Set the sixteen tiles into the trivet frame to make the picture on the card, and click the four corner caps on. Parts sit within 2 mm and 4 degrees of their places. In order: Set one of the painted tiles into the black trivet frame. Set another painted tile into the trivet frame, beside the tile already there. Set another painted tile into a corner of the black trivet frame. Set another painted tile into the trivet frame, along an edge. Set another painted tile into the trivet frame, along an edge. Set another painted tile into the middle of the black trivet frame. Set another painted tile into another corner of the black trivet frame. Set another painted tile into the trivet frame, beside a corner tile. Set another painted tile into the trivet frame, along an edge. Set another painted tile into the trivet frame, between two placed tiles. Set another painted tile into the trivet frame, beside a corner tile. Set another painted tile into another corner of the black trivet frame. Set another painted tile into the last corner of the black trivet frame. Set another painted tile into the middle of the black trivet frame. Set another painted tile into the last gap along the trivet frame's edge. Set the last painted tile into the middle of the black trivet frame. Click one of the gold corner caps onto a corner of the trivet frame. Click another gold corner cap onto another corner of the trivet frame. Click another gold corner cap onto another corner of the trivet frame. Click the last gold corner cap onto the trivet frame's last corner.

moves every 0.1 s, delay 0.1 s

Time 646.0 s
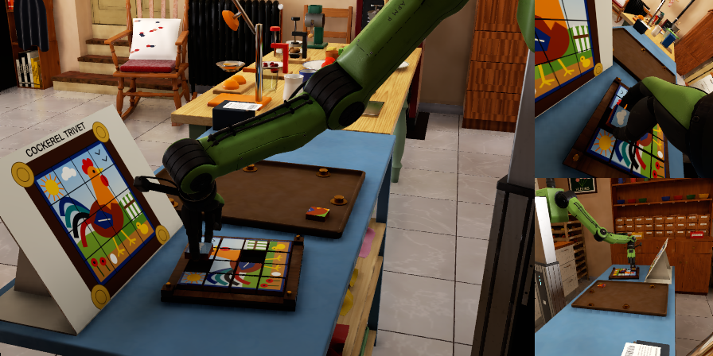C521 R469633501500600499513501599040t515519624i524573625m506573626r490543556e529564509

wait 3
Rt500512498
R499499500
hold
hold
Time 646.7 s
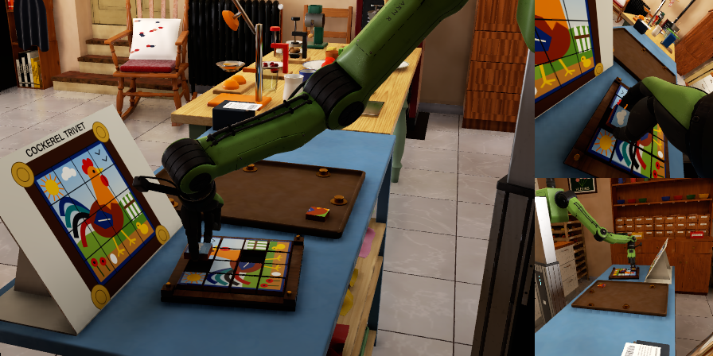C521 R469633501500600499513501599040t515519624i524573625m506573626r490543556e529564509

hold
R500503502
R499507504500499499500
R499509503499499499500
R499510501
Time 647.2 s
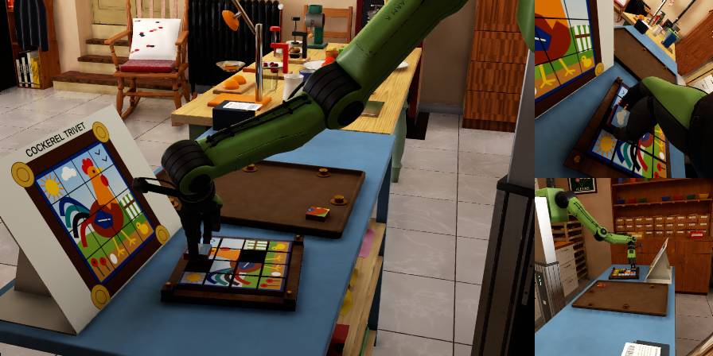C521 R468634502501600498512501599040t515519624i524573625m506574626r490543556e529564508

R500510501499500499500
R500509500
R500506500499500500500
R500504500
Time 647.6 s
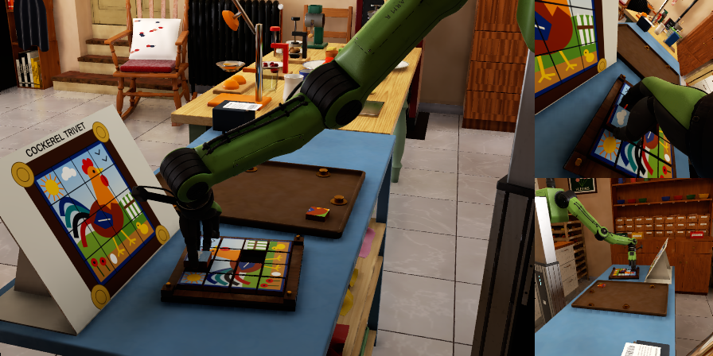C521 R468638502502600497512503599040t515519624i524573625m506574626r490543556e528563506

R500502500
hold
hold
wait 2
R501501500
